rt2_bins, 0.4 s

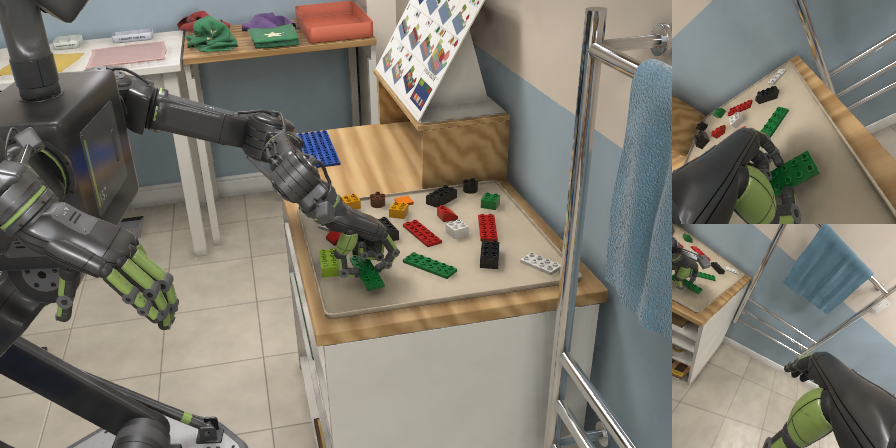R 242 -441 242, 0 0 -100, 100 0 0, 96, tips 15 -12 123, 21 106 124, 4 106 125, -13 107 122, -28 104 102. L 520 -32 14, 2 -7 -100, -95 -30 0, 16, tips 17 -25 107, 18 -67 108, 6 -44 64, -10 -41 57, -22 -41 52. Base. Camera 521 -1093 679, -4 88 -47, 100 1 -6

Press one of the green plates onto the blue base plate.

0 128 128 128 128 128 128 0 128 128 128 128 128 128 128 128 128 128 128 128 128 128 128 120 182 156 126 128 126 253 128 128 128 128 128 128 128 128 128 127 127 127 128 128 128 128 128 128
